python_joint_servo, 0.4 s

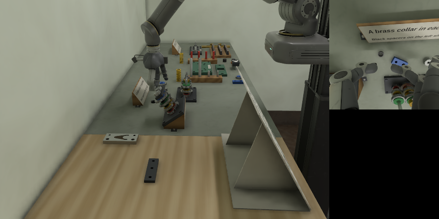R joints -21 59 -36 91 31 53 44, 652 -51 70, -1 0 -100, -7 -100 0, 32, tips 0 -29 158, 30 123 158, 0 27 161, -30 125 157. Torso joints 866. Base. Camera 411 1360 552, 13 -91 -38, -99 -13 -3
arm.servo_j([-0.362, 1.032, -0.637, 1.593, 0.546, 0.929, 0.773])
arm.gripper.move(0.032)
arm.move_thumb(0.000, -0.029, 0.158)
arm.move_index(0.030, 0.123, 0.158)
arm.move_middle(0.000, 0.027, 0.161)
arm.move_ring(-0.030, 0.125, 0.157)
torso.move(0.866)
base.move(0.000, 0.000, 0.000)

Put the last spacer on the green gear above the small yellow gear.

arm.servo_j([-0.332, 1.111, -0.575, 1.531, 0.571, 0.870, 0.716])
arm.move_thumb(0.000, -0.028, 0.158)
arm.move_index(0.030, 0.125, 0.157)
arm.move_middle(0.000, 0.027, 0.160)
arm.move_ring(-0.030, 0.124, 0.158)
base.move(0.000, 0.000, 0.001)
